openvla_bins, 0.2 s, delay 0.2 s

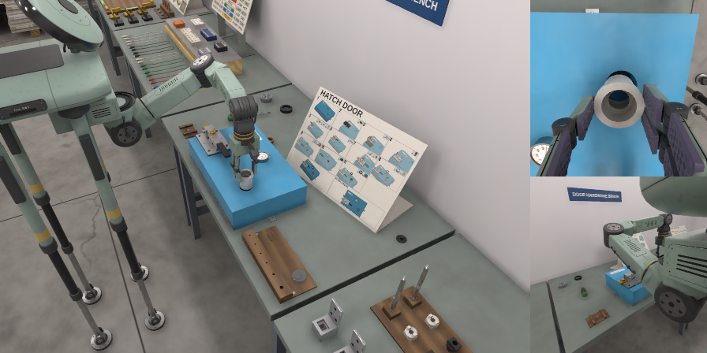R -64 -16 1349, 0 75 66, -89 30 -34, 50. Base. Camera 1042, 0 -74 -67

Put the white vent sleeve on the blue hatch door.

128 129 127 128 128 128 85 128 128 128
